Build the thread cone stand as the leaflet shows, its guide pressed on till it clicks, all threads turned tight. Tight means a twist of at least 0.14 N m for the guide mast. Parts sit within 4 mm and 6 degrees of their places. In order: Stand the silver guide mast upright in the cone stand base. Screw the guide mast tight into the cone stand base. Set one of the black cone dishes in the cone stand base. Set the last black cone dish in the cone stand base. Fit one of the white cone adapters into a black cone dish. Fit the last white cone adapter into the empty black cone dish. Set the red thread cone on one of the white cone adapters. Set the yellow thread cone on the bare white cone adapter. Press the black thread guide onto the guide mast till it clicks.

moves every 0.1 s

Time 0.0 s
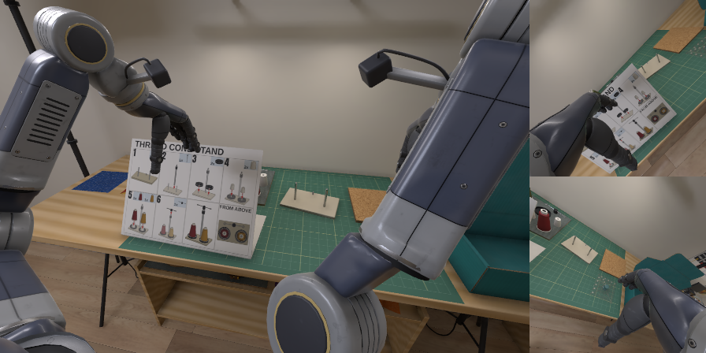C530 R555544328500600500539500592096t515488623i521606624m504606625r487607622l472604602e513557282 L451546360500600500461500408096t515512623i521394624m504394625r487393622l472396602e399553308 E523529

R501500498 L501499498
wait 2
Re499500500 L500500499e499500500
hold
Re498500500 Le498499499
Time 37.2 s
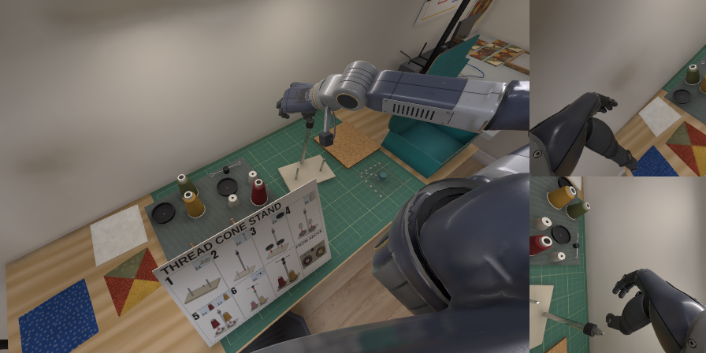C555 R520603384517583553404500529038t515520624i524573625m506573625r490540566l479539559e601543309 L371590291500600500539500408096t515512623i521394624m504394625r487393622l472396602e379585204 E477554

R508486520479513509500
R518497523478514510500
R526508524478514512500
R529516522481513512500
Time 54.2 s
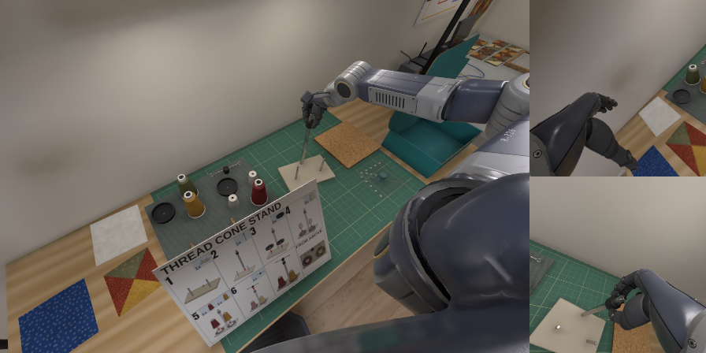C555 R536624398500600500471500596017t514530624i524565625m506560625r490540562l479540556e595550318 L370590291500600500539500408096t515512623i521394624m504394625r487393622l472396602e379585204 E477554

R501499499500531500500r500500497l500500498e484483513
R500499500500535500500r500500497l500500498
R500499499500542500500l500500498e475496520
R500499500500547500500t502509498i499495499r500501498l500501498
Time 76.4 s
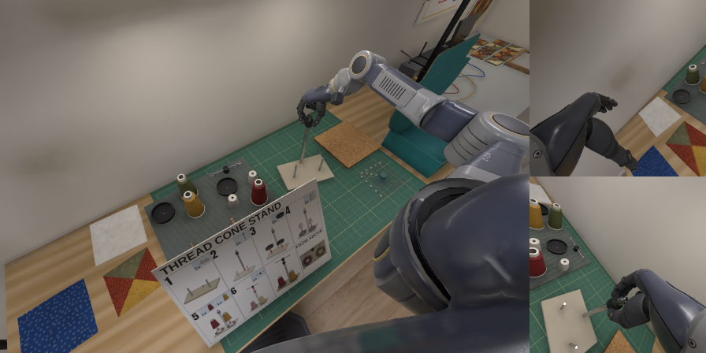C555 R535624399500600500415500553020t515530625i524565626m506566625r490540566l478539559e593569318 L371590291500600500539500408096t515512623i521394624m504394625r487393622l472396602e379585204 E477554

R501499498500509500500t500510496i499497498m500495498r500500497l501500497
R501499498500520500500t500508498i499497500m500496499e508487495
R500499499501528499500t501507498m500495498r500500497
R500499499501532499500r500500497l501500498
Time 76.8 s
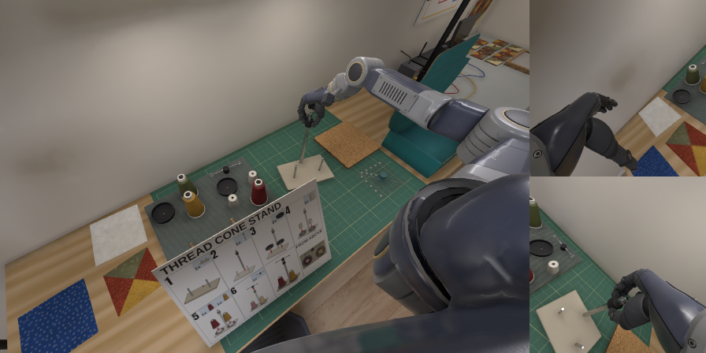C555 R535624399501600500432501573019t515531624i523565625m507565625r490540563l479539557e596564317 L370590291500600500539500408096t515512623i521394624m504394625r487393622l472396602e379585204 E477554

R501499499500533500500t502507498i500497499l501500498
R501499499500534501500r500500497l500500498e496482505 Le499500501
R501499499500534500500m499495499l500500498
R501499499500535500500
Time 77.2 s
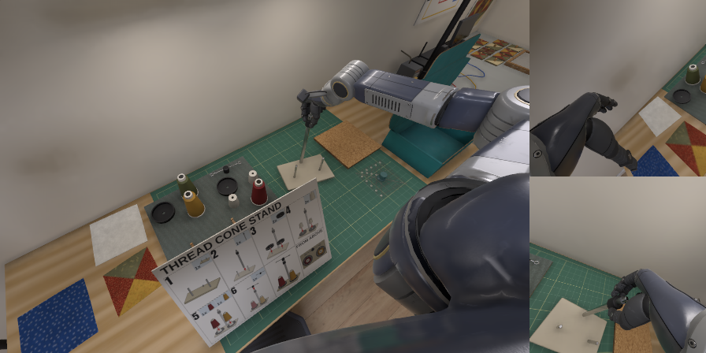C555 R535624399500600499476501597019t516531624i524565625m507565625r490540560l479539554e595555318 L371589291500600500539500408096t515512623i521394624m504394625r487393622l472396602e379585204 E477554

R501499499500540500500r500501498l500501498
R501499499500545500500e475498522
R501499500500548500500e467499526
R501499500500550500500t500507498i499496499r500501498l500501499
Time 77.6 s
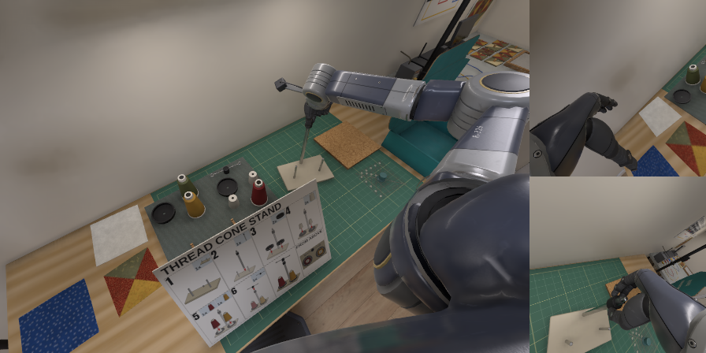C555 R535625399500600499540501592019t516530624i524565625m506564625r490541558l479540552e585555326 L371590291500600500539500408096t515512623i521394624m504394625r487393622l472396602e379585204 E477554

R501499499500551500500t500508498e458506526
R501499499500551500500t500510498i499496499r500501499l500501499
R502499499500551499500t500509498i499497499r500501499e452508520
R502499498499550499500r499502499
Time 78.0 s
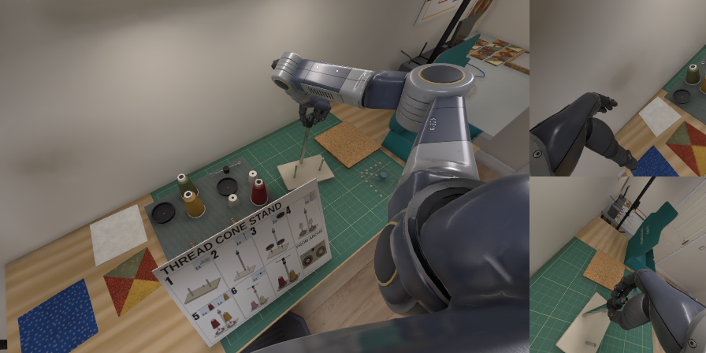C555 R535624399499600500593501538019t515530624i524564625m506564625r490542557l478541551e567558336 L371590291500600500539500408096t515512623i521394624m504394625r487393622l472396602e379585204 E477554

R502499498499541500500
R502499498500530500500t502511497i499497499
R502499498500518500500t502509498
R502499498m500498499
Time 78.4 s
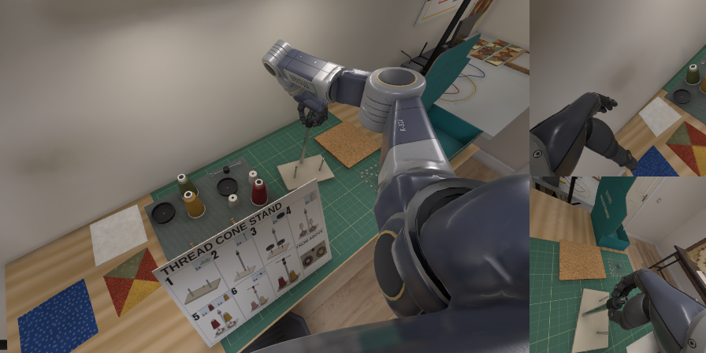C555 R535624399499600500600501491019t515530624i523564625m506563625r490543556l478542551e554561339 L371590290500600500539500408096t515512623i521394624m504394625r487393622l472396602e379585203 E477554

Rt501510498m500497499
R502499498t501511497i500496499
Rt501510497
Rt500504499i500498500m500499500
R502499499500498500500t500499500i499501500m500501500
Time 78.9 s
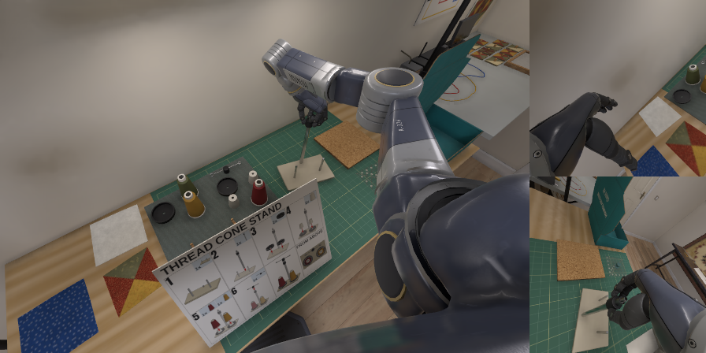C555 R535624399499600500599501490020t516529625i524565625m506563625r490543556l478542551e554561339 L371590290500600500539500408096t515512623i521394624m504394625r487393622l472396602e379585203 E477554

R502499499500490500500t500498500i499502500m500502500
R502499499500480500500t500497500i500504500m500504500e517492497
R502499499501467500500t500496500i500504500m500505500
R501500499500456500500t499495500m500505500r500498503l500499501
